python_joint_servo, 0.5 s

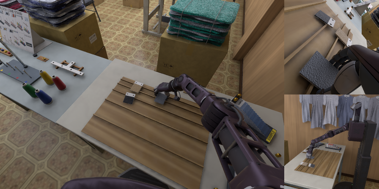R joints 60 5 -81 32 105 -46 -72, 581 24 801, 6 -1 -100, 19 98 0, 56, tips 13 3 104, 18 72 105, 3 72 105, -10 72 102, -23 73 92. Torso joints 726. Base. Head 15 54. Camera 121 18 1437, 56 15 -81, 26 -96 0
arm.servo_j([1.049, 0.095, -1.414, 0.565, 1.836, -0.811, -1.259])
arm.gripper.move(0.056)
arm.move_thumb(0.013, 0.003, 0.104)
arm.move_index(0.018, 0.072, 0.105)
arm.move_middle(0.003, 0.072, 0.105)
arm.move_ring(-0.010, 0.072, 0.102)
arm.move_little(-0.023, 0.073, 0.092)
torso.move(0.726)
base.move(0.000, 0.000, 0.000)
head.move(0.266, 0.948)

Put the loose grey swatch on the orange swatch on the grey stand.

arm.servo_j([1.047, 0.091, -1.413, 0.557, 1.837, -0.813, -1.263])
arm.gripper.move(0.039)
arm.move_thumb(0.013, 0.016, 0.105)
arm.move_index(0.018, 0.065, 0.106)
arm.move_middle(0.003, 0.068, 0.105)
arm.move_ring(-0.010, 0.070, 0.102)
arm.move_little(-0.023, 0.068, 0.092)
